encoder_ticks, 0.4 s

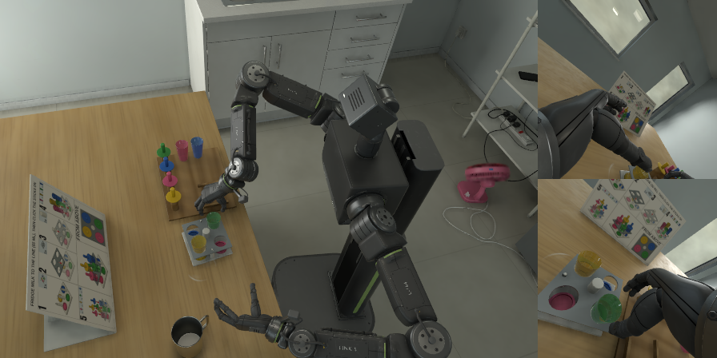R joints 113 20 -119 114 62 -65 103, 495 -11 114, 0 1 -100, 100 3 0, 54, tips 13 6 105, 20 73 106, 5 73 105, -8 34 55, -18 33 50. L joints -65 72 53 120 10 20 156, 450 335 230, 35 -94 0, -94 -35 0, 81, tips 13 10 103, 18 -89 104, 3 -90 105, -11 -90 102, -24 -88 86. Torso joints 713. Base. Camera 504 797 1260, -14 -62 -77, -99 13 8
3337,2275,696,3351,2749,1306,3222,54,13,6,105,20,73,106,5,73,105,-8,34,55,-18,33,50,1304,2865,2653,3408,2162,2273,3818,81,13,10,103,18,-89,104,3,-90,105,-11,-90,102,-24,-88,86,713,0,0,2048

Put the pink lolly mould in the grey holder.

3378,2488,625,3366,2764,1512,2881,54,13,6,105,20,73,106,5,73,105,-8,33,55,-18,33,50,1304,2865,2652,3407,2162,2273,3817,81,13,10,103,18,-89,104,3,-90,105,-11,-90,102,-24,-88,86,713,0,0,2048
